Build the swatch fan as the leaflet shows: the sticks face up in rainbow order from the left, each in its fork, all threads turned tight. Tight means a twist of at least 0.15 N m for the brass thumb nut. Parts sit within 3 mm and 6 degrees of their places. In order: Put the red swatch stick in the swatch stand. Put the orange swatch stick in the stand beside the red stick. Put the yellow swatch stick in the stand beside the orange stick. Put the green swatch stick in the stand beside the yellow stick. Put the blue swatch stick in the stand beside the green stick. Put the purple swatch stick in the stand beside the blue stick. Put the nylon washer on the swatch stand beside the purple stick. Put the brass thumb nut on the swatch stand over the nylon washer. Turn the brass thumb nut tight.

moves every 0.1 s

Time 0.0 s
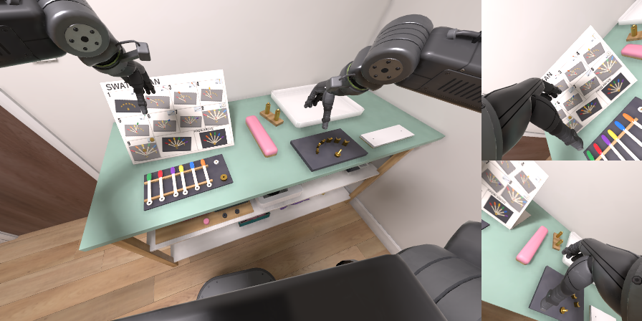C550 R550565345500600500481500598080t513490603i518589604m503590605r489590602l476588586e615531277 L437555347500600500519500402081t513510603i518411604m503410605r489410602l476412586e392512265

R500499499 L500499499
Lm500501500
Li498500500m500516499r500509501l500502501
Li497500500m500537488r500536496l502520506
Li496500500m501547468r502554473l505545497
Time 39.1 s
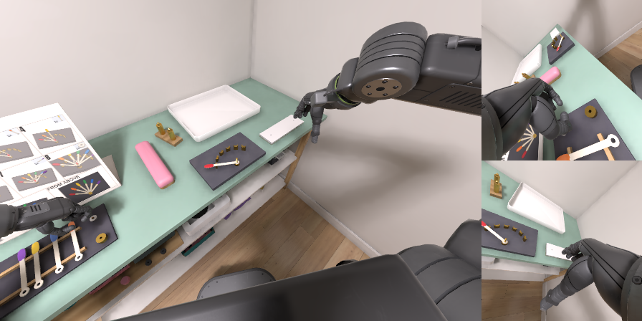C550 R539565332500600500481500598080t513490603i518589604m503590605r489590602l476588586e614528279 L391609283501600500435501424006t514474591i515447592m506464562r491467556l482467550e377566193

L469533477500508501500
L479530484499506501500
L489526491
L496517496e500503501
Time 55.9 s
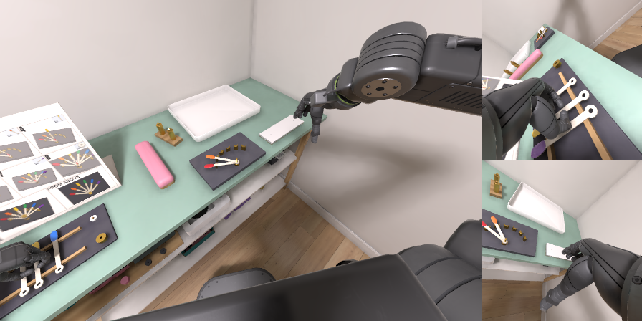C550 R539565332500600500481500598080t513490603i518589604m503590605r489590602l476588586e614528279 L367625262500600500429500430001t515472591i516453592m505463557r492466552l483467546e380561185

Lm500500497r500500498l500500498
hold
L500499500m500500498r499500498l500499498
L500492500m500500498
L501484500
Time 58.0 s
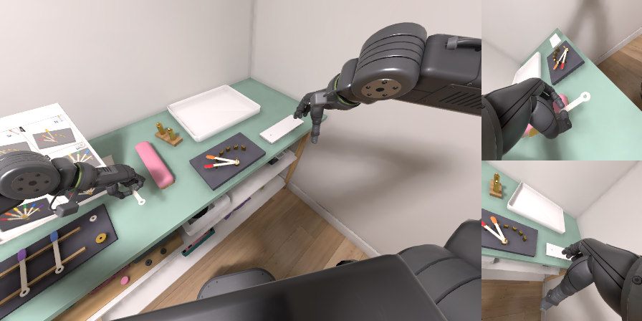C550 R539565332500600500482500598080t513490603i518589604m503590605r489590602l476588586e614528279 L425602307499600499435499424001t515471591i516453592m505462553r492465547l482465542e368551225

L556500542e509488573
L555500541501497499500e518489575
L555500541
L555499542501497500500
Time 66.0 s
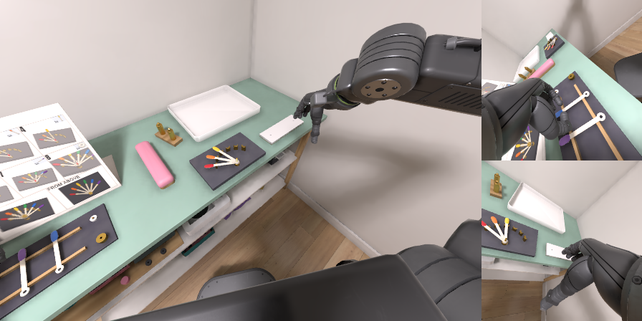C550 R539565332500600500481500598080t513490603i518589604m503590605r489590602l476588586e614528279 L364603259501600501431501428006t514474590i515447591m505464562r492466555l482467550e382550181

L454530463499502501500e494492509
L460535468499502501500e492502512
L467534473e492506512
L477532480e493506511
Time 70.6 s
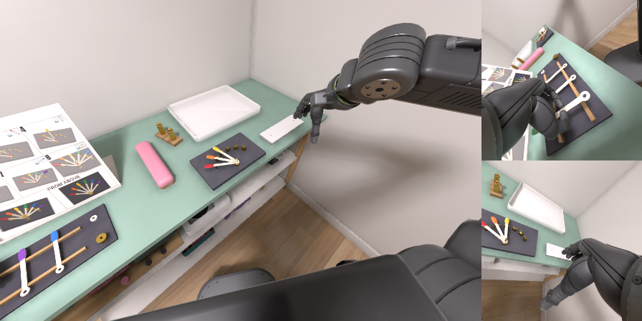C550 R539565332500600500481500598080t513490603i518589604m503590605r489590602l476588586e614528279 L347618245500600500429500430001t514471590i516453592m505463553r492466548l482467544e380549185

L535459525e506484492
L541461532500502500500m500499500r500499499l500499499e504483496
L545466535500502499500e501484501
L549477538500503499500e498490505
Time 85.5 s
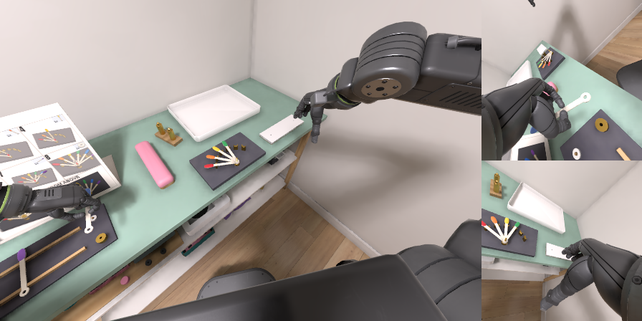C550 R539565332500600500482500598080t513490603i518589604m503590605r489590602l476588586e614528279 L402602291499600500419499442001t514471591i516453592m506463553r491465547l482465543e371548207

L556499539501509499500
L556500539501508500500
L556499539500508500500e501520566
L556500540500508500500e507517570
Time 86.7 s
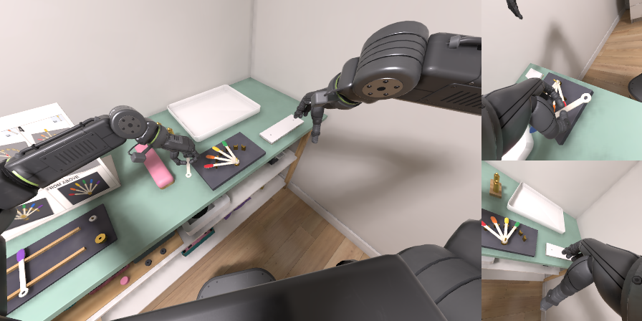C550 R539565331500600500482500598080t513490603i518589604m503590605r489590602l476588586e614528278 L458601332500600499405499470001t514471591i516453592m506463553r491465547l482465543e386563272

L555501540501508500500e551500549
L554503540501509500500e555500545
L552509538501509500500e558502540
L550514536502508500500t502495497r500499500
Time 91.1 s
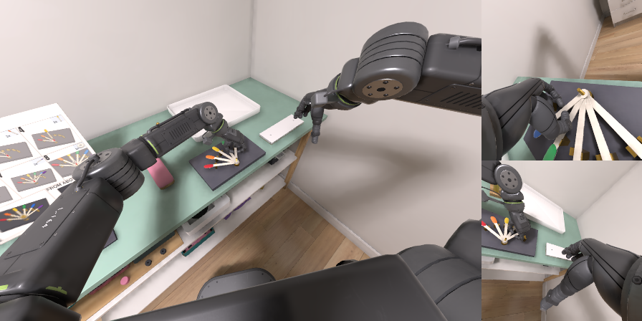C550 R539565331500600500481500598080t513490603i518589604m503590605r489590602l476588586e613528278 L493619358499600501400500493005t516474591i516450592m506463553r491464547l482465543e429571297

Lt499501500i499496500m500501505r500502503
Lm500500505r500501503l500502505
Lm500500505r500502505l500501503
Li499500499m500500505
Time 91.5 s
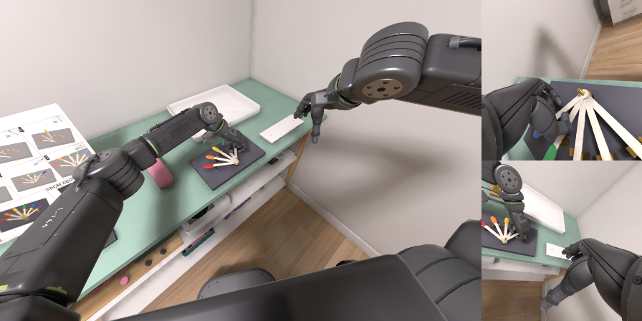C550 R539565331500600500481500598080t513490603i518589604m503590605r489590602l476588586e613528278 L493619358499600501400500493007t515474591i515447592m506463559r491466552l482466547e429571297

L499497499r500500503l500500501
L499494499r500500502
L497485497r500500502l500500501
L493475494500499500500l501500501
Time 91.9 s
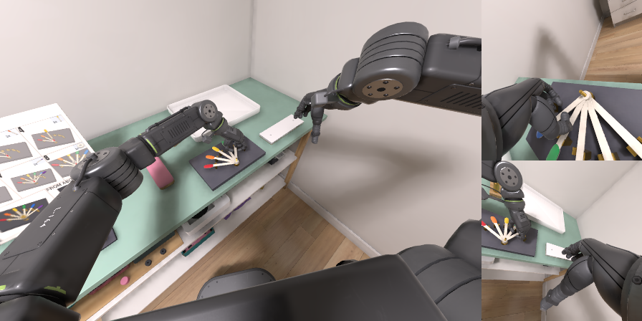C550 R539565331500600500481500598080t513490603i518589604m503590605r489590602l476588586e613528278 L493616358500600501400500493006t515474591i515447591m506463562r491466555l481466548e428570297

L482468486500497500500l501500501e470485495
L469467476499495500500e454485488
L458470467499493499500l500500501e441487479
L451474462499493499500
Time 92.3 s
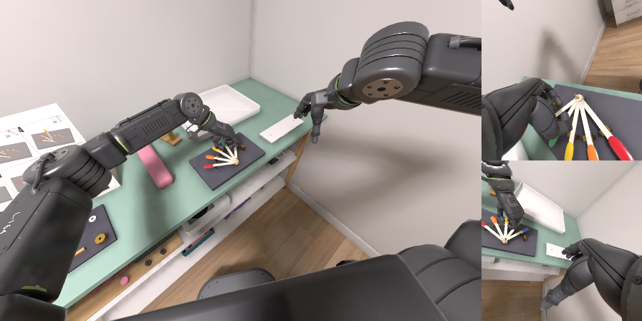C550 R539565331500600500481500598080t513490603i518589604m503590605r489590602l476588586e613528278 L484606352499600501401500488006t515474591i515447591m506463562r491466555l482467549e414565293

L447481460499492499500
L446489458499492500500
L445495458499491500500
L445499457499492500500
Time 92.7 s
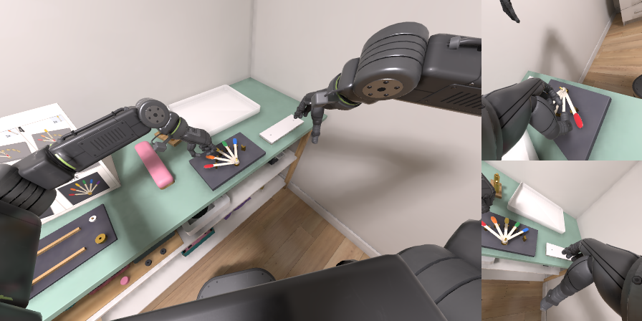C550 R539565331500600500481500598080t513490603i518589604m503590605r489590602l476588586e614528278 L467602338500600502402500478006t515474591i515447591m506463562r491466555l482467549e394564280

L444500457499492500500e453495447
L444500457499492500500
L444500457498491500500
L444500457498491500500
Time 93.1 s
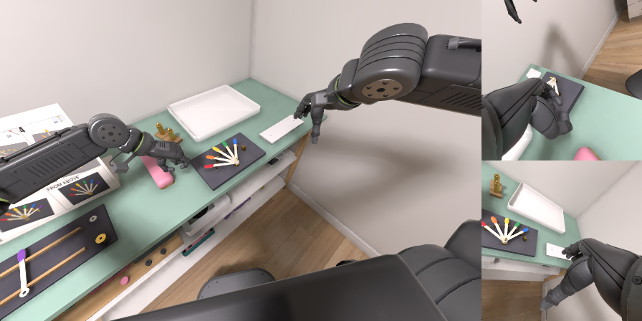C550 R539565331500600500481500598080t513490603i518589604m503590605r489590602l476588586e614528278 L448602324500600502405500469006t515474591i515447591m506463562r491466555l482467549e379563261

L445500457499491500500
L445500457499492500500
L445500457499492500500
L444500457499492500500
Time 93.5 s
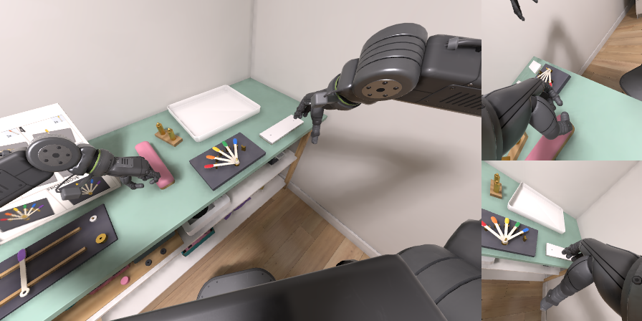C550 R539565332500600500481500598080t513490603i518589604m503590605r489590602l476588586e614528278 L427602309500600502409501458006t515474591i515447591m506463562r491466555l482467549e370559239

L444500458499491500500
L445500457499491500500
L445500458499491500500
L445500457499491500500e508478441
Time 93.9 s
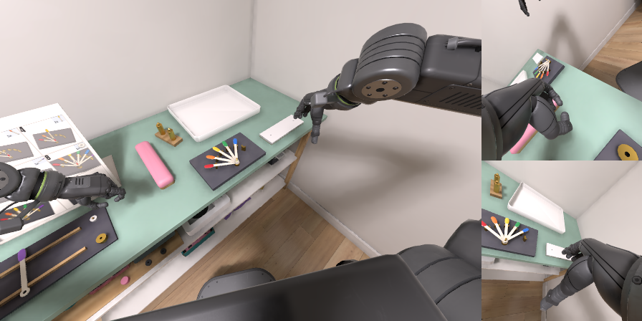C550 R539565332500600500481500598080t513490603i518589604m503590605r489590602l476588586e614528279 L409602295500600501414501449006t515474591i515447591m506463562r491466555l482467549e369551216

L444500458499491500500e512481446
L444499457499491500500
L445499457499492500500
L445500457500492501500
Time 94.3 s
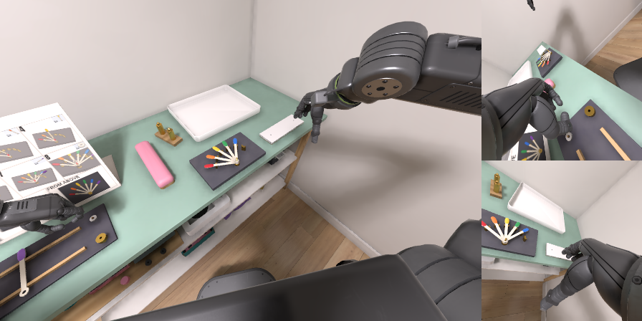C550 R539565332500600500481500598080t513490603i518589604m503590605r489590602l476588586e614528279 L390601281500600501420501440006t515474591i515447591m506463562r491466555l482467549e374544198

L445505458500492501500
L446511459500491501500
L449520461499492500500
L453529464499492500500
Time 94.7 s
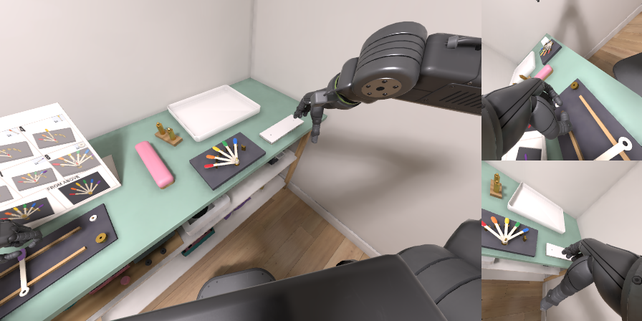C550 R539565332500600500481500598080t513490603i518589604m503590605r489590602l476588586e614528279 L372606267500600501426501433006t515474591i515447591m506463562r491466555l482467549e378541188

L459534468499493500500
L466535473499494501500
L476532480
L487528488
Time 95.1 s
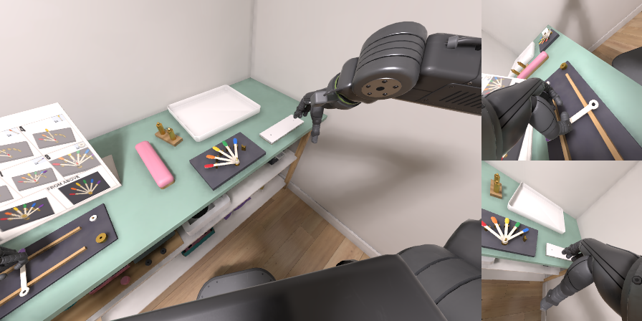C550 R539565332500600500481500598080t513490603i518589604m503590605r489590602l476588586e614528279 L362616259501600501430501429006t515474591i515447591m506463562r491466555l482467549e379543187

L494519495500499501500
L499510498
hold
L501500499
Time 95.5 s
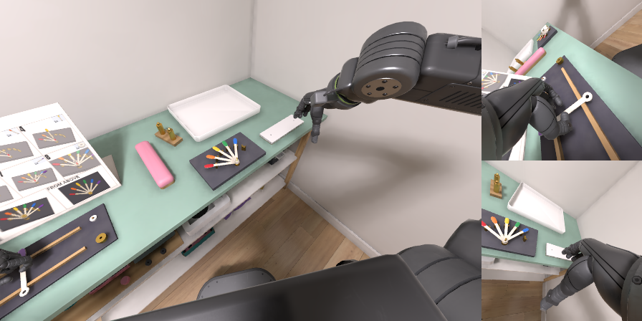C550 R539565332500600500481500598080t513490603i518589604m503590605r489590602l476588586e614528279 L360622258500600501431500428006t515474591i515447591m506463562r491466555l482467549e378544189

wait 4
L502499500
hold
hold
hold
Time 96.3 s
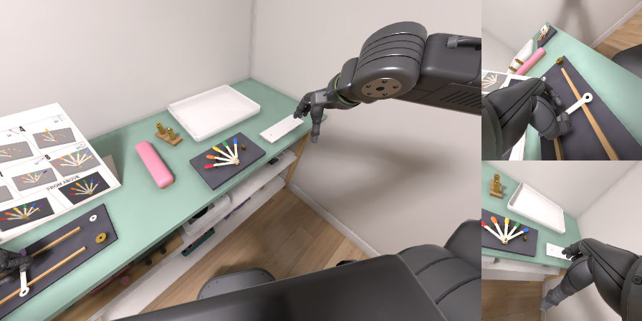C550 R539565332500600500481500598080t513490603i518589604m503590605r489590602l476588586e614528279 L361621258500600500431500428006t515474591i515447591m506463562r491466555l482467549e378544189

L501503500
L502507500
L502509500
L501508499
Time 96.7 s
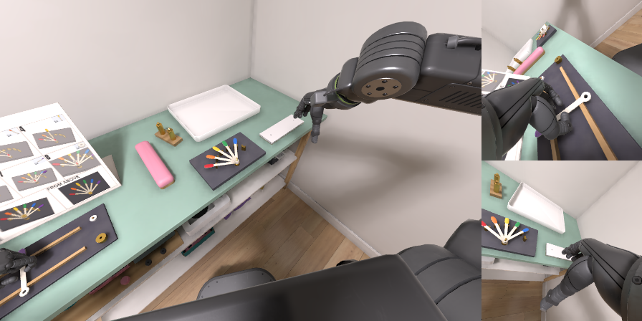C550 R539565332500600500481500598080t513490603i518589604m503590605r489590602l476588586e614528279 L361624259500600500431500428006t515474591i515447591m506463562r491466555l482467549e378544189

L501505499
hold
hold
hold
Lt500498499i500503500l501501501
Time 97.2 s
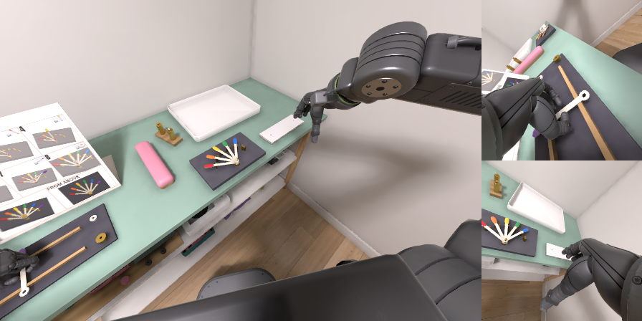C550 R539565332500600500481500598080t513490603i518589604m503590605r489590602l476588586e614528279 L361625259500600500431500428006t515474591i515447591m506463562r491466555l482467549e377545190

Lt500495499i501505500
hold
Lt500497500i501505500
Lt500498500i500505500
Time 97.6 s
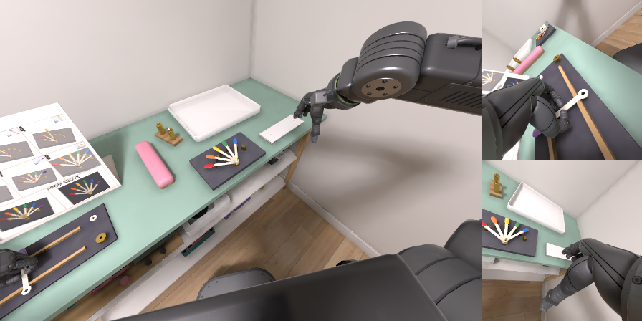C550 R539565332500600500481500598080t513490603i518589604m503590605r489590602l476588586e614528279 L361625259500600500431500428000t515470590i516451592m506463562r492466555l482467550e377545190

Lt500501499i500501499
L500500499t500498498i500503498m500500499r500500498l500500498
Lt501496497i501503497m500500497
Lt501495498i501505498r500500497
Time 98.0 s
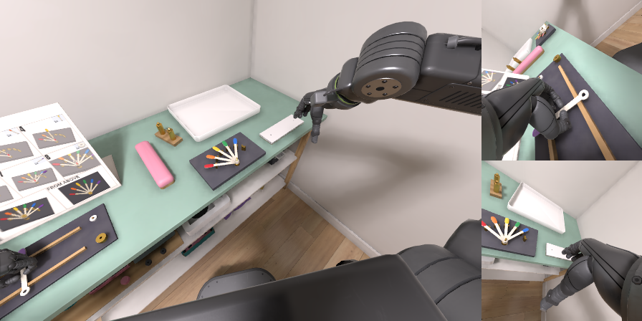C550 R539565332500600500481500598080t513490603i518589604m503590605r489590602l476588586e614528279 L361625259500600500431500428001t515471590i515453591m506463561r492466554l482467549e377545190

Lm500500497l501500498
Lm500500497r500500498
Lr500500498l501500498
Lm500500497r500500498l500500498
hold
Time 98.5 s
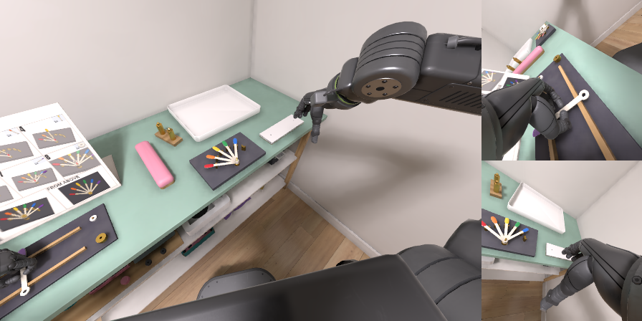C550 R539565332500600500481500598080t513490603i518589604m503590605r489590602l476588586e614528279 L361625259500600500431500428001t515471590i516453592m506463556r492466551l483467546e377545190

Lm500500498r500500498l500500498
L501496499
L501488499m500499498r500499498l500499498
L504478502500501500500
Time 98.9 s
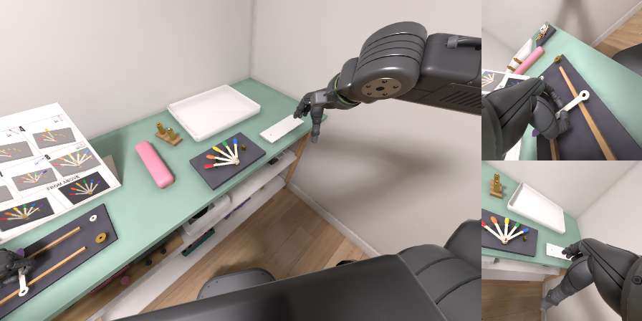C550 R539565332500600500481500598080t513490603i518589604m503590605r489590602l476588586e614528279 L361623258500600500431500428001t515471590i516453592m506463554r492466549l482467544e378544189

L510470507500503500500
L521464514500505500500
L530461521500507500500r500499499l500499500
L539460526500509500500
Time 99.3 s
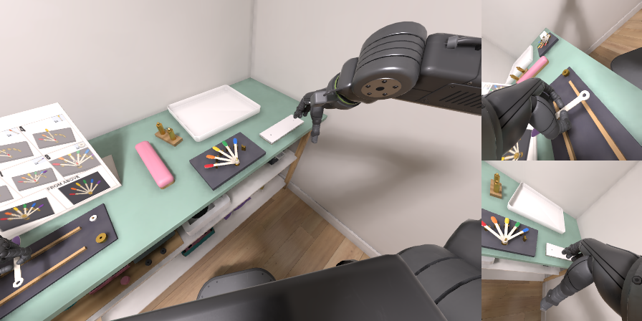C550 R539565332500600500482500598080t513490603i518589604m503590605r489590602l476588586e614528279 L368611264499600500426500432001t515471590i516453592m506462553r492465548l482466543e379542188

L544463530500510500500
L548471533500511499500
L551482536500512499500
L554492538500512499500
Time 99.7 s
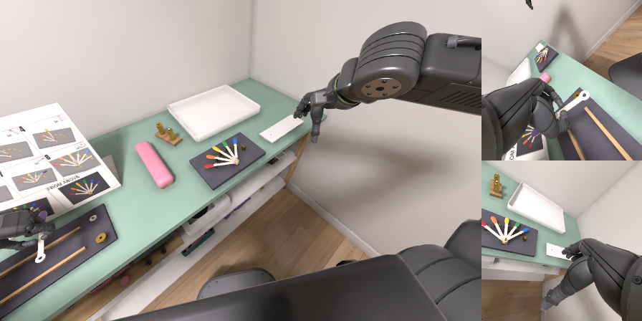C550 R539565332500600500482500598080t513490603i518589604m503590605r489590602l476588586e614528279 L384602275499600500418499443001t515471590i516453592m506462553r492465547l482465543e376542192

L555497538500512499500
L555499538501512499500
L555499538501513500500
L555499539501513500500
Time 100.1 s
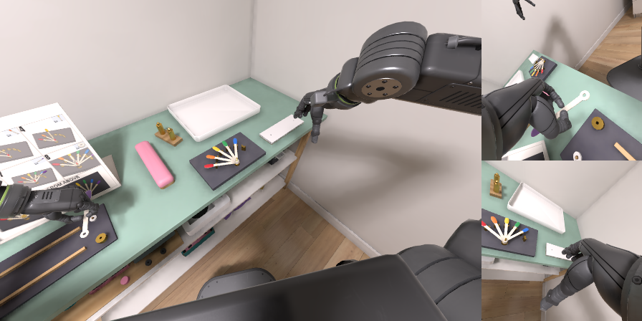C550 R539565332500600500482500598080t513490603i518589604m503590605r489590602l476588586e614528279 L403602289499600499411499455001t515471590i516453592m506462553r492465547l482465543e371547206

L556500539500513500500
L556500539501512499500
L556499538501512499500e501521567
L555499538501512499500
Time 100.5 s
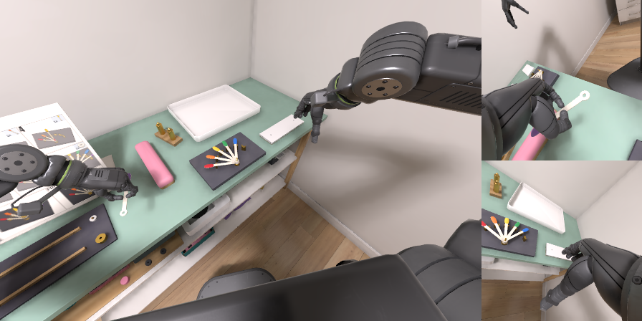C550 R539565332500600500482500598080t513490603i518589604m503590605r489590602l476588586e614528279 L421602302500600499405500469001t515471590i516453592m506462553r492465547l482465543e369555227

L555499538501513500500
L555500538501513500500
L555500539501513500500
L555499538500512500500e529510567
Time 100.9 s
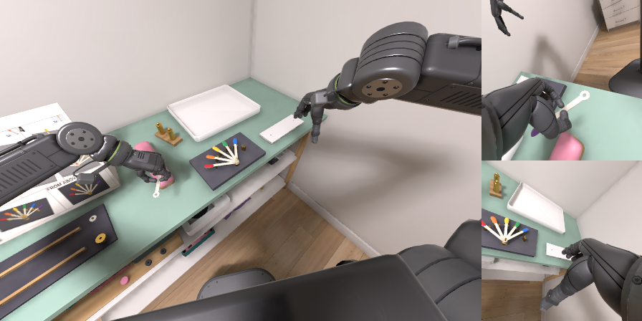C550 R539565332500600500482500598080t513490603i518589604m503590605r489590602l476588586e614528278 L440602315500600499401500484001t515471590i516453592m506462553r492465547l482465543e374561251

L555499538500512500500e535507566
L555499538501512500500e539506561
L554500538501512500500e544505558
L554500538501512500500e548498555
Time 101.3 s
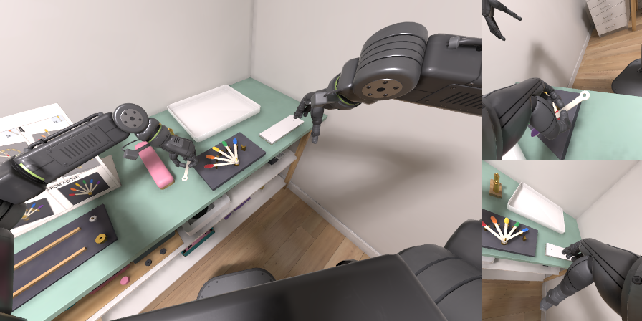C550 R539565331500600500482500598080t513490603i518589604m503590605r489590602l476588586e614528278 L458602329499600499400499498001t515471590i516453592m506462553r492465547l482465543e386564272

L554500539501513500500e552491552
L554500539501513500500e557485549
L554501539501513500500e563486545
L553505538501512500500e568489539
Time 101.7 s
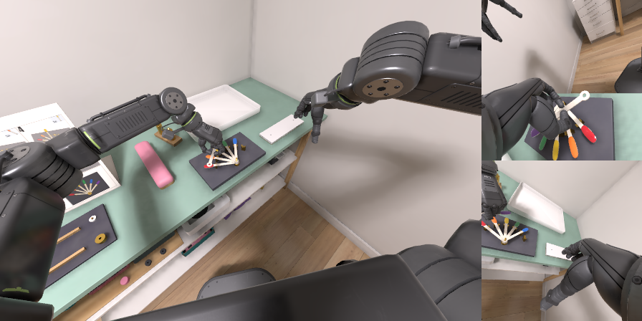C550 R539565331500600500482500598080t513490603i518589604m503590605r489590602l476588586e613528278 L477602342499600498401499514001t515471590i516453592m506462553r492465547l482465543e405560290

L551511537502511500500e572493533
L547516534502510499500e574497526
L541518531502509500500e576498519
L532518524502508500500e570502512
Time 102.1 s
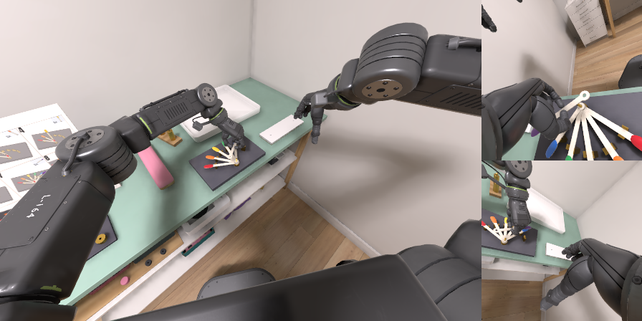C550 R539565331500600500482500598080t513490603i518589604m503590605r489590602l476588586e613528278 L492607352500600498403500525001t515471590i516453592m506462553r492465547l482465543e430558299

L523518518502506500500
L513515511
L505509505
hold
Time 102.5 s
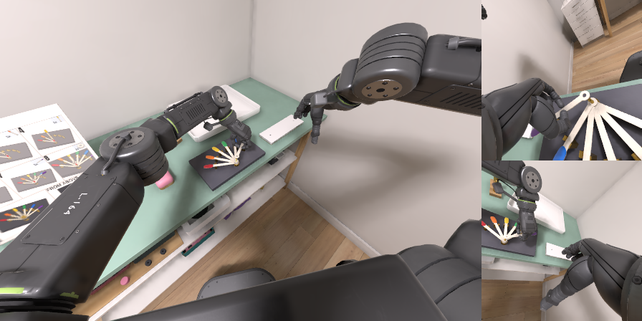C550 R539565331500600500482500598080t513490603i518589604m503590605r489590602l476588586e613528278 L498612357500600499405500530001t515471590i516453592m506462553r492465547l482465543e446560301

hold
hold
hold
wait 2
L498499498
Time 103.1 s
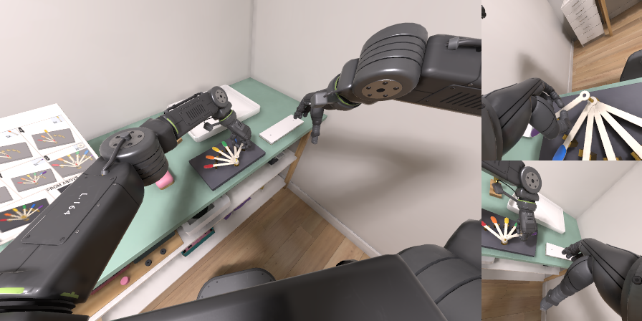C550 R539565331500600500481500598080t513490603i518589604m503590605r489590602l476588586e613528278 L498612358499600500405499530001t515471590i516453592m506462553r492465547l482465543e446560301

L497499497
hold
hold
hold
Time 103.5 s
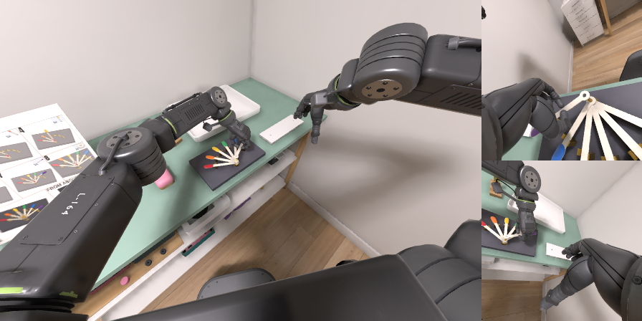C550 R539565331500600500481500598080t513490603i518589604m503590605r489590602l476588586e613528278 L498612357499600500405499530001t515471590i516453592m506462553r492465547l482465543e445560301

hold
L500502498500501500500
L500506498
L499510498
L499512498
